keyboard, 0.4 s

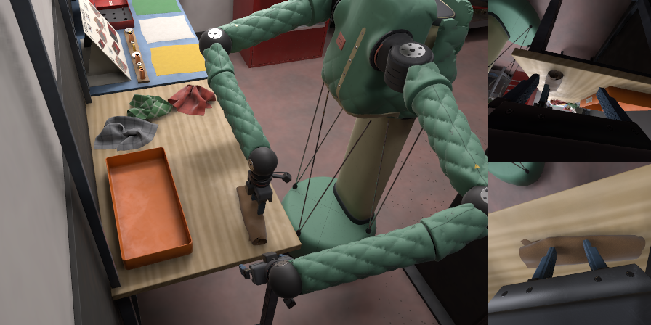R 104 1125 896, 0 100 1, 31 1 -95, 52. L 108 1072 639, -20 74 64, -95 0 -30, 110. Base. Camera 2011, 4 72 70, 100 -5 0

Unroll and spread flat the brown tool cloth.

R> f3
